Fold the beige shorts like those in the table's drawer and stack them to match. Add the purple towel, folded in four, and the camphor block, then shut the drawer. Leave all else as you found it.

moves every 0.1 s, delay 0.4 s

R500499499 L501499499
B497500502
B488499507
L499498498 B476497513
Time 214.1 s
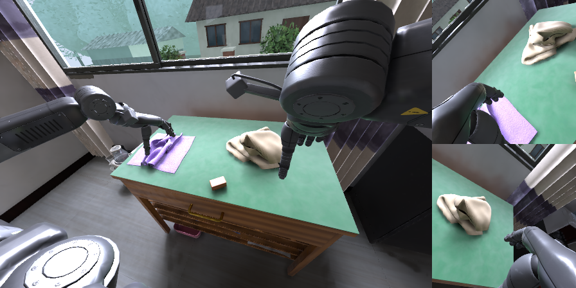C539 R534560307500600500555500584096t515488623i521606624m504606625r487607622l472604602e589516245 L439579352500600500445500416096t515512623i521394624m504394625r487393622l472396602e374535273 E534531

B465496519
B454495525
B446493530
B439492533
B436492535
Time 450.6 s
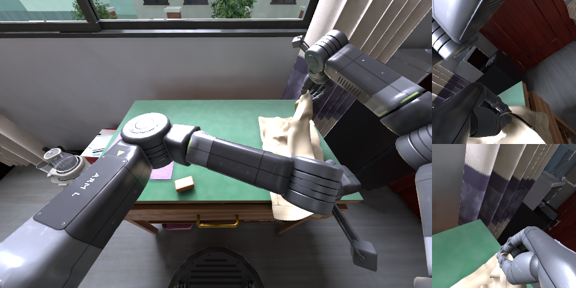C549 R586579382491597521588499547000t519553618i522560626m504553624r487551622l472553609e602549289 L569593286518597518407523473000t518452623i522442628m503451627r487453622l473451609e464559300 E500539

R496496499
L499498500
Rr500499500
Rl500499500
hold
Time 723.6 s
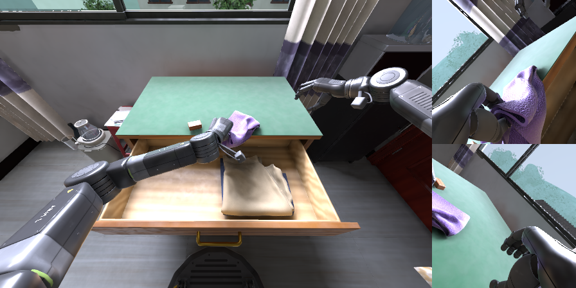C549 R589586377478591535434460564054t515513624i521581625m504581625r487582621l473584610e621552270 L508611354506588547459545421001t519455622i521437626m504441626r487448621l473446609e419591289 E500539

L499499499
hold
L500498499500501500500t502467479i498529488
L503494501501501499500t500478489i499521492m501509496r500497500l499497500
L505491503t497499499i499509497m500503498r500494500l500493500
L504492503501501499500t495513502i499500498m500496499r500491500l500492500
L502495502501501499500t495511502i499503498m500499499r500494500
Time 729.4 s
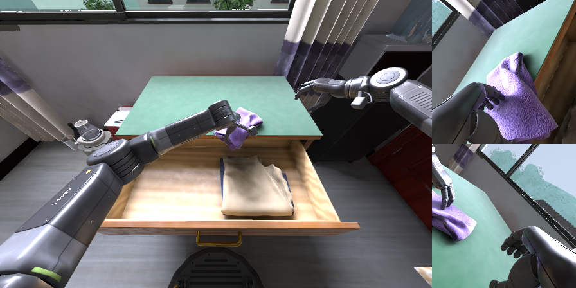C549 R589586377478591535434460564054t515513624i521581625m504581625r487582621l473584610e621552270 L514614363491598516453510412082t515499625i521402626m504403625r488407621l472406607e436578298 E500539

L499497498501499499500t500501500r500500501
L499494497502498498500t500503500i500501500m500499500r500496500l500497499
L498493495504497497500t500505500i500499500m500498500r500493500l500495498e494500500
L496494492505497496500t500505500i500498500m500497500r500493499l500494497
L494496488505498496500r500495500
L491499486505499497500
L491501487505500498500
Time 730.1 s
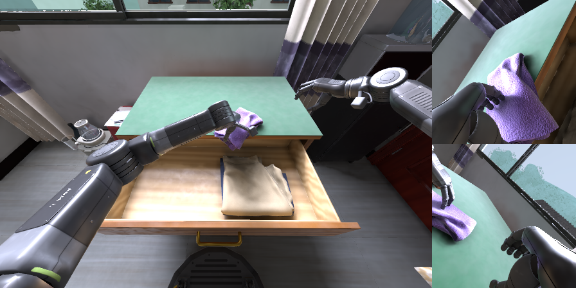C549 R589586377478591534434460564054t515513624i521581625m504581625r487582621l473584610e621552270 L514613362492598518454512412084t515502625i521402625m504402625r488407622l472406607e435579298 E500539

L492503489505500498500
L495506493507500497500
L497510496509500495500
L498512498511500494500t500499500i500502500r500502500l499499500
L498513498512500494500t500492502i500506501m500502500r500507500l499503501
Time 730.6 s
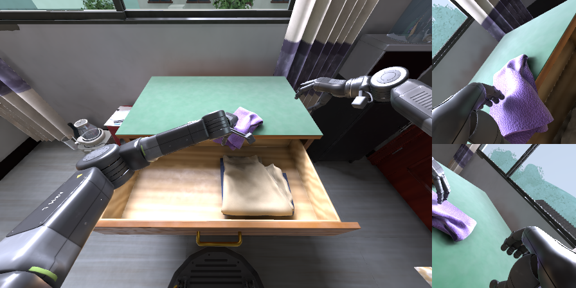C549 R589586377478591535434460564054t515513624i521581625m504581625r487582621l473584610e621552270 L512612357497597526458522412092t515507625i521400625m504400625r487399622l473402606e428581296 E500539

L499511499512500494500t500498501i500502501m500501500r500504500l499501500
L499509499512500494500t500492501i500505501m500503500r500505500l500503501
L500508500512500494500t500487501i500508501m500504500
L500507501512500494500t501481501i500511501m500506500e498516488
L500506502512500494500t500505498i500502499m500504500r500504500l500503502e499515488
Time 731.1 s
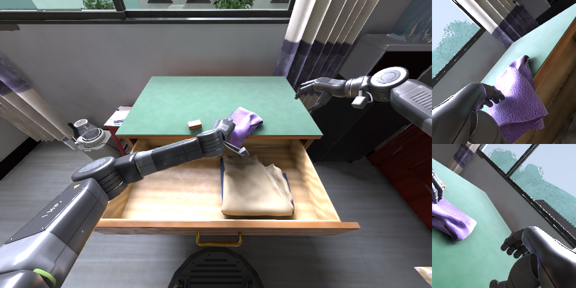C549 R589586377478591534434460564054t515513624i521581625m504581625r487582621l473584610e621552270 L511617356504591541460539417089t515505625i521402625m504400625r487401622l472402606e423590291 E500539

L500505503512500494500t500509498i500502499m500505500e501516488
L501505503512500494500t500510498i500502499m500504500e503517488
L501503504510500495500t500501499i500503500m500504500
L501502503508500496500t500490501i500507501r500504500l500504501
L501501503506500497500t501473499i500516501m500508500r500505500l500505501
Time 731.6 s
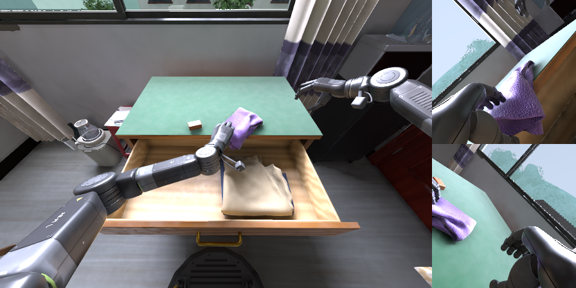C549 R589586377478591535434460564054t515513624i521581625m504581625r487582621l473584610e621552270 L511620358513579559465560428068t515489627i521407626m504405625r488407622l472405607e421599285 E500539

L500501502504500498500t500498500i500503500m500501500r500501500l500501500
Lt500491499i500508500m500505500r500505500l500503500
Lt501486497i500516498m500511499r500510500l500508500
L499500500t501487498i500514499m500510499r500511500l500510500
Lt500496499r500509500l500508500
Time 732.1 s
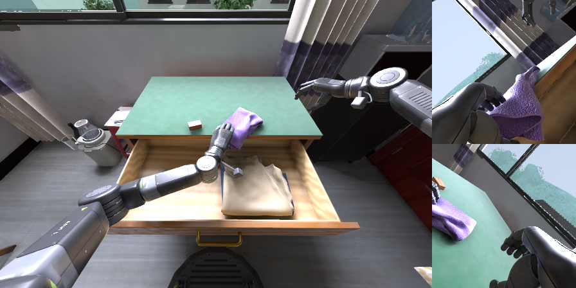C549 R589586377478591535434460564054t515513624i521581625m504581625r487582621l473584610e621552270 L512621360519567571470573439062t515489625i521412626m504410625r488412622l472411609e422605280 E500539

Lt499502500i500510500m500507500r500509500l500508500
Lt499504501i500508500m500506500
Lt500504501m500504500
Lm500504500r500506499l500502500
Lt500503500
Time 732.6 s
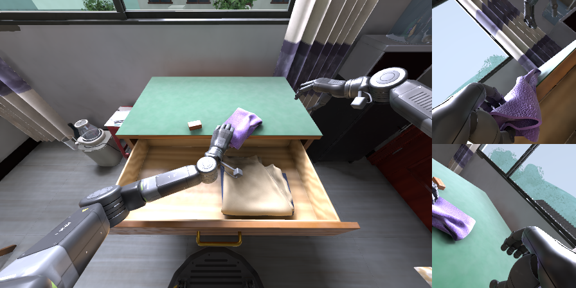C549 R589586377478591535434460564054t515513624i521581625m504581625r487582621l473584610e621552270 L513621360520565573471575441040t516474623i521419625m504419625r487421622l472421609e422606280 E500539

Lr500502499
L499501501497499501500t500502500i500506500m500503500r500501499
L501497503493499503500t500503500i500503500m500501500r500498500l500496500
L502495505490499505500t500506500i500499500m500498500r500495500l501493500
L502497506490500505500t500507500i500496500m500495500r500493500l501489500
L502498505492501504500t500505500m500496500l501494500
L501498504493502503500t500505500i501495499m500495499r500495500l500493500
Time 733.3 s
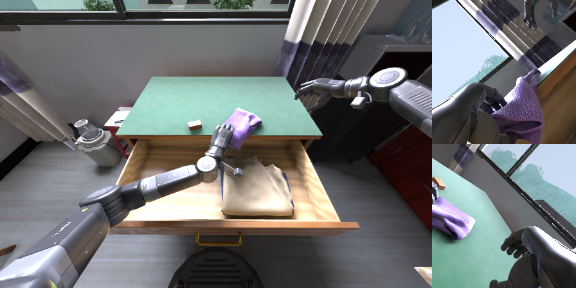C549 R589586378478591535434460564054t515513624i521581625m504581625r487582621l473584610e621553271 L513620361520566573470575440045t515481624i521421626m504422626r487425622l472428609e422605280 E500539

L501498504493502503500m500496499r500496500l500495500
L501498504493502503500t500504500i501495500m500494500r500496500l500497500
L501498504494502503500t500503500i500495500m500495500r500497500l500497500
L501498503494502503500t500504500i500495500m500495500r500496500l500497500
L501497503495502503500t500504500i500495500m501495500r500496500l500496499
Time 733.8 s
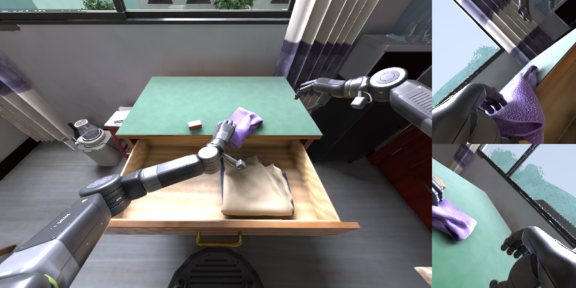C549 R589586377478591534434460564054t515513624i521581625m504581625r487582621l473584610e621552270 L514619362516576563465564431056t515488624i521417625m504417625r487417622l473417609e424599285 E500539

L502497503495502503500t500504500i500496500m501495500l500497499
L502497504495502503500t500504500i500495500m500495500r500496500l500496499
L501498504495502503500t500503500m500496500
L501498504495502503500t500504500i500496500m500496500r500496500l500496498
L501498503495502503500m500500501
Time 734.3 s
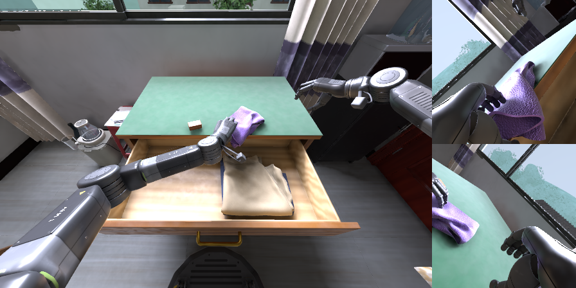C549 R589586377478591535434460564054t515513624i521581625m504581625r487582621l473584610e621552270 L514619364513583554460554426069t515494624i521410625m504410625r487411622l473410609e424593289 E500539

L501497502496502502500
Li500500501
L499499500m500502500
Li500501501
hold
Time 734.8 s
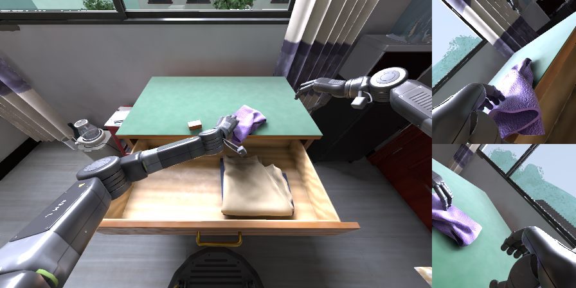C549 R589586377478591535434460564054t515513624i521581625m504581625r487582621l473584610e621552270 L515618366511588546455546423081t515499624i521404625m504404625r487406622l473405607e426588293 E500539

Li501502500
Lm499501499
Lt500499500i500499499m500502499r500501500l500501501
Li500499500m499500500r500502500l500502501
L498500497501500499500t500492501i500503501m500502501r500504500l500504502
L497499497502500499500t500498500i500502500r500501500l500499500
L497499497503500498500t500496500i500504500m500505500r500504500l500502501
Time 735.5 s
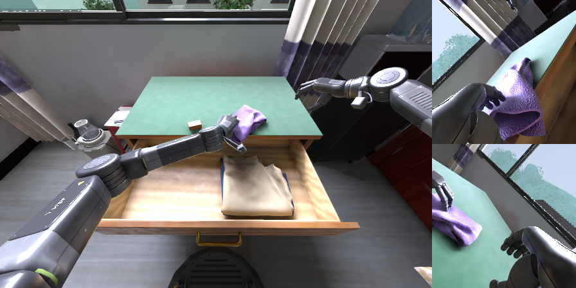C549 R589586377478591535434460564054t515513624i521581625m504581625r487582621l473584610e621552270 L515618366511589545454544423080t515500624i521404626m504406625r487406622l472405607e426587293 E500539

L497499497503500498500m500505500l500503501e497503498
L498500496503500498500t500496500i500505500m500505500r500505500l500505502e497504497
L498500496504500498500i500505500m500505500e498505497
L498500496504499498500t500496500i500505500m500505500r500504500l500504500
L497500496504499497500i500505500m500505500
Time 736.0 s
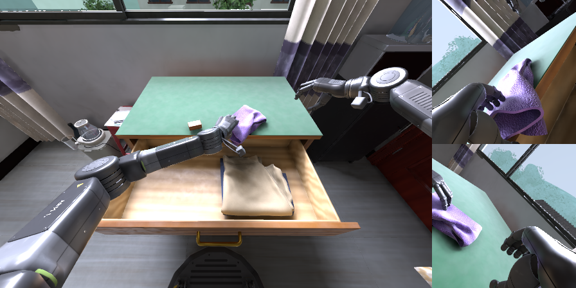C549 R589586377478591535434460564054t515513624i521581625m504581625r487582621l473584610e621552270 L515618366512587547455547424073t515496625i521406625m504408625r487410622l472407608e425588292 E500539

L497499497504500497500t500497500i500505500m500505500r500504500l500503500
L497500497504500497500t500497500i500505500m500505500l500502500
L498499497505500497500t500496500i500505500m500505500r500504500l500504500
L498500496505500497500i500505500m500505500
L498499496505500497500t500497500i500505500
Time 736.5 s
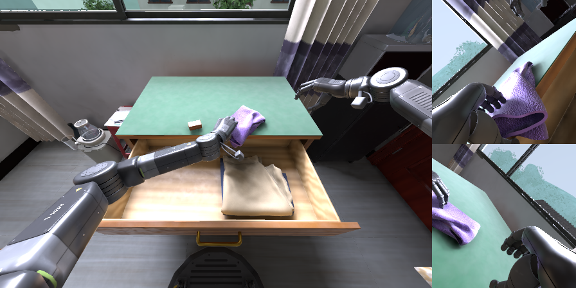C549 R589586377478591534434460564054t515513624i521581625m504581625r487582621l473584610e621552270 L514618364515583553457554427063t515491625i521411625m504414626r487415622l473414609e423591290 E500539

L498500497i500505500
Lt501485498i500508500m500505499r500504500l500503500
Lt502470493i500516498m500509497r500505500l500504500
Lt502470493i500517498m500511498r500506500l500505500
Lt501485497i500512499m500509499r500507500l500506500
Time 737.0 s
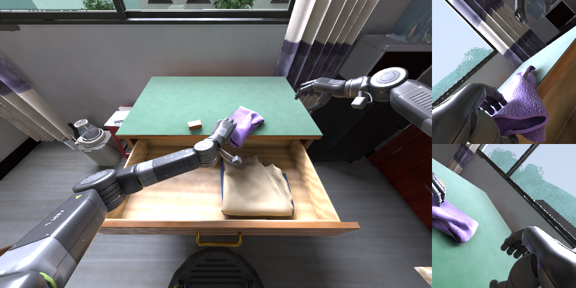C549 R589586377478591535434460564054t515513624i521581625m504581625r487582621l473584610e621552270 L514618363519578559460562432054t515487625i521417625m504419626r487419622l473418609e421596287 E500539

Lt499498500i500507499r500507500l500507500
Lt499504502i500504500r500507500l500507500
L498501500500500500500m500504501r500506500l500506500
Lt498504501
Lr500504500l500503500
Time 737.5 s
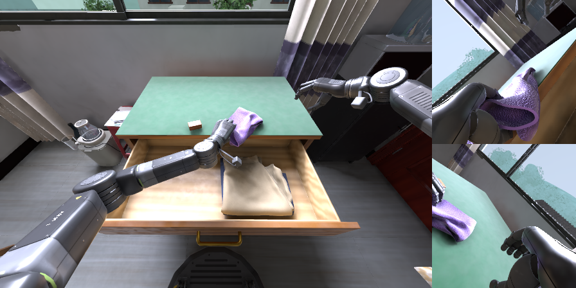C549 R589586377478591535434460564054t515513624i521581625m504581625r487582621l473584610e621552270 L514618363519578560460562433022t517466622i521428625m504428624r487427622l472425609e421597286 E500539

Lt499502501r500504499l500502500
Lt500502501i500502500
hold
Ll500501500
Lr501503500
L498502499t500501500r500502500l500499500
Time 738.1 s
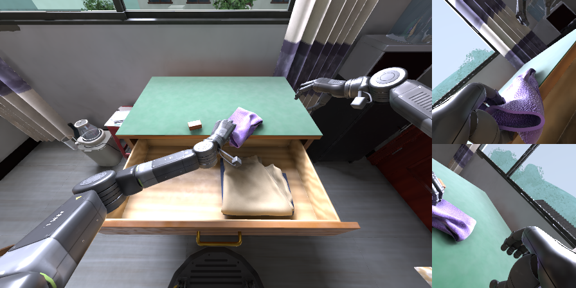C549 R589586377478591534434460564054t515513624i521581625m504581625r487582621l473584610e621552270 L514617363520577560460563433027t515472624i521429625m504431626r487433622l472433609e421597286 E500539

L497501498t500502500m500501500r501500500l500497500
L496500496t500505500i500499500m500498500r500495499l500493500
L496499495t500502500i500502500m500500499r500497499l500495500
L496499495i500504500r500498499
L496498495t500498500i500502500r500502500l500502500
L497497495t501487497i500506498m500504499r500504500l500504500
L497497495t502476493i499512497m500508498
L497497495t504465485i499519494m501511496r500503500
L496497495t504466482i499521493m501512496r500502500l500502500
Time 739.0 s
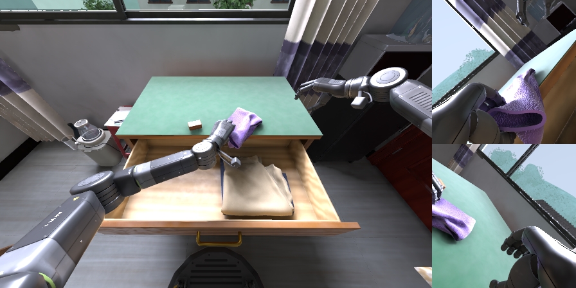C549 R589586377478591534434460564054t515513624i521581625m504581625r487582621l473584610e621552270 L513617362520577560460562433033t515476624i521428626m504429625r487430621l472428609e420597285 E500539

L497497495t504472485i500521493m501511497r500503500l500503500
L497497495m500511497r500503500
L497497496t504474485i499522493m500511497r500503500l501503500
L497497497t504472484i498523492m500513496r500504500l501503500
L498498497r500504500l500503500
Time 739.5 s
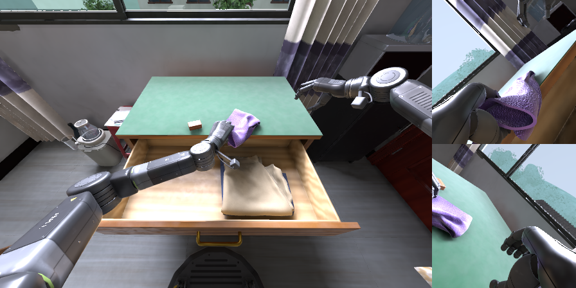C549 R589586377478591535434460564054t515513624i521581625m504581625r487582621l473584610e621552270 L512616360520578560460562433008t516457619i520433624m504434624r487434621l472432609e418597285 E500539

Lt505471483i500524491m500513495r500504500l500503500
Lm500513495
hold
Lt505470483m501513495l500501500
Lr500502499
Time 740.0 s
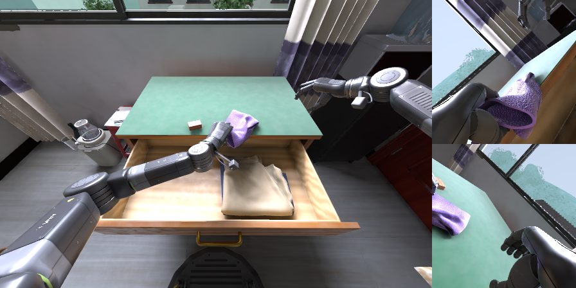C549 R589586377478591535434460564054t515513624i521581625m504581625r487582621l473584610e621552270 L511615358520578560460562433006t516456620i519434625m504436625r487438622l473437609e417597284 E500539

Lt505470482i500525491
Lm500514495r500503499l500501500
hold
L500498500t505470482i500526490
L499493500t505469481m501515494r501503500l500501500
L499488500
L499484500499499501500e500488508
L500484501498499501500r500503499
L501483502496499502500
L502484502494499503500
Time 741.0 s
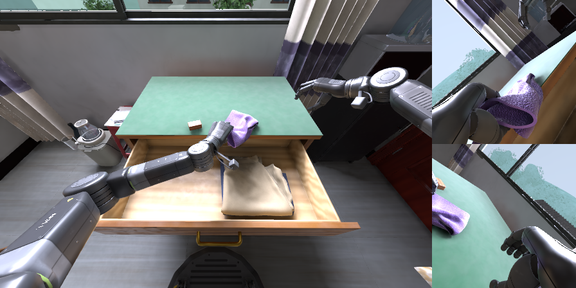C549 R589586377478591534434460564054t515513624i521581625m504581625r487582621l473584610e621552270 L511614358519578560460562433006t517456621i522435626m504437625r487440622l472440609e417596285 E500539

L503483503494500503500
L503485503494500503500l500501500
L501490502i498526490
Lt504468481
hold
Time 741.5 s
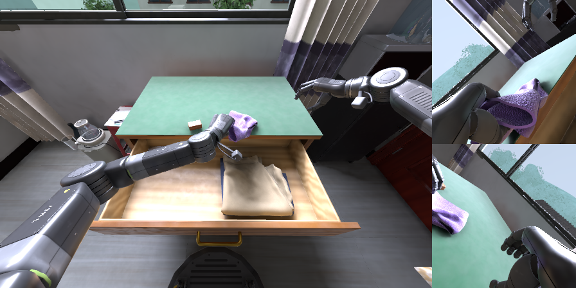C549 R589586377478591535434460564054t515513624i521581625m504581625r487582621l473584610e621552270 L511607359516582555459556428005t517456621i522435626m504437625r487441622l472441609e418590289 E500539

Li497526489m501515494
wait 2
Lt503467480r500503500
hold
L501494502499500500500
L503486506497500500500
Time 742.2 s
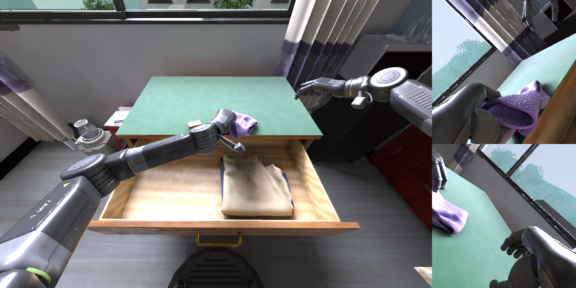C549 R589586377478591535434460564054t515513624i521581625m504581625r487582621l473584610e621552270 L512604360514584552458552426005t518457621i524435626m505437626r487442622l472442609e419586292 E500539

L505476510495501501500l500501500e509476512
L506468511494502502500e510469515
L506463510493502503500e511466515
L505461506493502502500e512469512
L503458501493501501500e510469510
L501454496494500501500e510469508
L499459492494498501500e508473506
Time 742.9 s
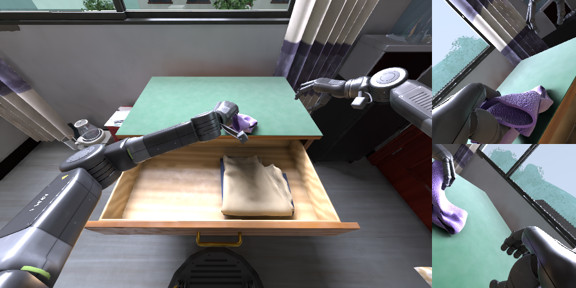C549 R589586377478591535434460564054t515513624i521581625m504581625r487582621l473584610e621552270 L514596363514588546456547424005t518457621i524435626m505438626r487443623l472442609e422578296 E500539

L497469489495496500500i496526489e506480504
L492483484495494499500e499490501
L484493477496492499500m500515493e491497498
L475498471498491499500
L470502467498490500500
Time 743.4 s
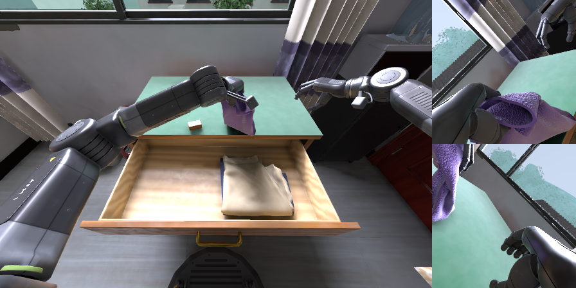C549 R589586377478591535434460564054t515513624i521581625m504581625r487582621l473584610e621552270 L515576364512593536455537419005t519457621i524435626m505438626r487443623l472443609e427563300 E500539

L468503470498489500500
L468504477498489499500
L467508484498490499500
L465512488498490499500e476507490
L463516491498490499500e475508489
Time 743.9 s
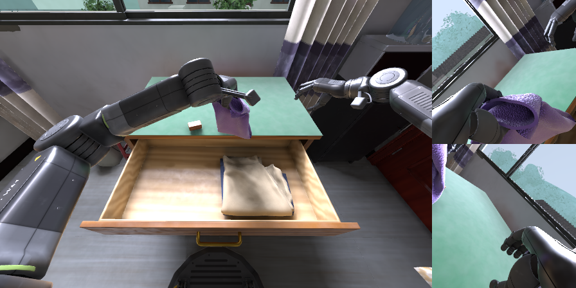C549 R589586377478591535434460564054t515513624i521581625m504581625r487582621l473584610e621552270 L507573352508594532466533412005t519457621i527436626m505438626r487443623l472443609e421561299 E500539

L463519494499489499500e475510487
L466521497499490499500
L471522500499491500500t503466479
L476526503498492500500m500516493
L481529505498492500500
